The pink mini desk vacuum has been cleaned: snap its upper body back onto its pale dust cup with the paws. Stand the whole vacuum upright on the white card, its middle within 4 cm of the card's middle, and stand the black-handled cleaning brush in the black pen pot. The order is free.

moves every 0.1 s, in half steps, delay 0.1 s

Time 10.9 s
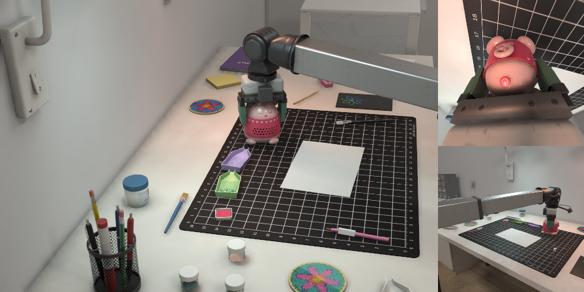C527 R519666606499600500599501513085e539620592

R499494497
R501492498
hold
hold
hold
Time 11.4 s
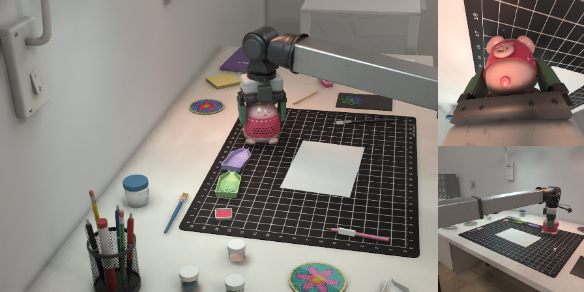C527 R519666606500600500599500513085e539619592

hold
hold
R500494500
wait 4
R499498497
hold
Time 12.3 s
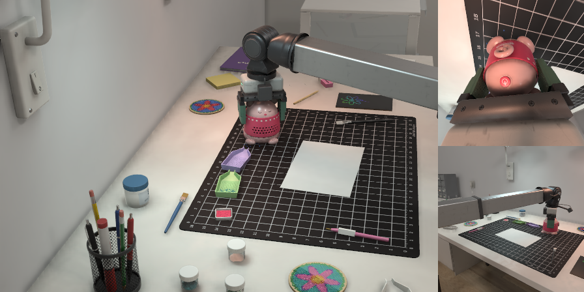C527 R519666606500600500599500513085e539619592

R499498497
R499498497
hold
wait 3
R501500498
R499502497
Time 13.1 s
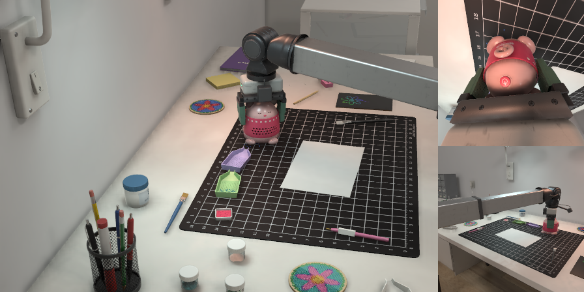C527 R518666606500600500599500513085e539619592

R499506497
R499512497
R501520498
R501528498
R501528498
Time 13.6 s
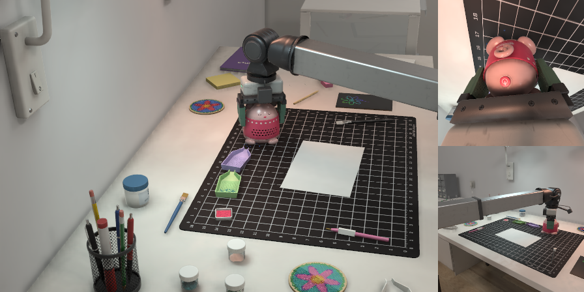C527 R518667606499600500599501513085e539621592

R501528498
hold
hold
hold
hold
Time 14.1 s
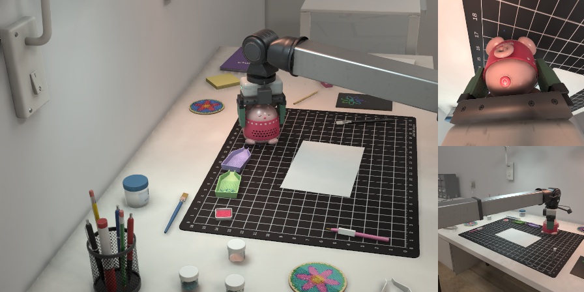C527 R518667606499600500599501513085e539621592

R501520498
R501506498
R502482496499504497500
R507456490499508497500
R525446467500518500500
R547458442502530501500
R560476426500538500500
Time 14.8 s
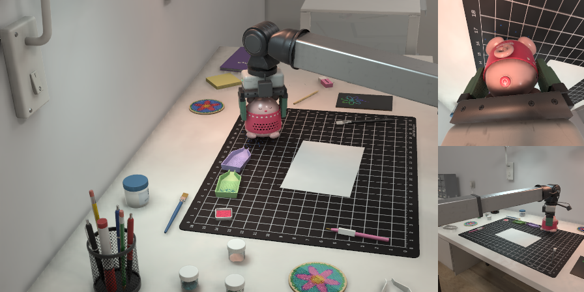C527 R522660602500600500600500504085e544614585

R562488422500538500500
R562494422500538500500
R559496423500538500500
R559498425500540500500
R558500427500538500500
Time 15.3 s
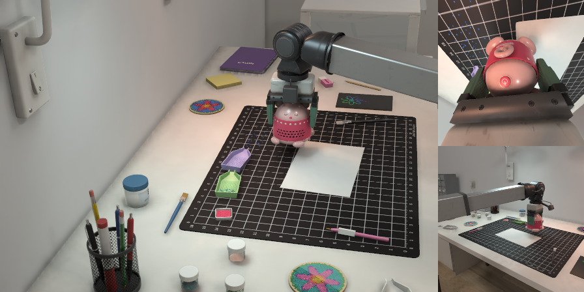C527 R538659582500600500595500469085e560613566

R554500430500536500500
R548502438500532500500
R535514454500524500500
R522526470500516500500
R509528484
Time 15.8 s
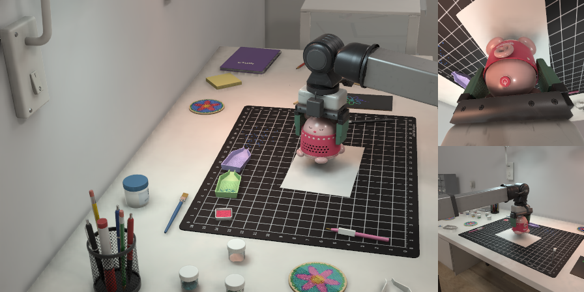C527 R550662567500600500583500444085e572617553

R502524494
R500516500
R500508500
hold
hold
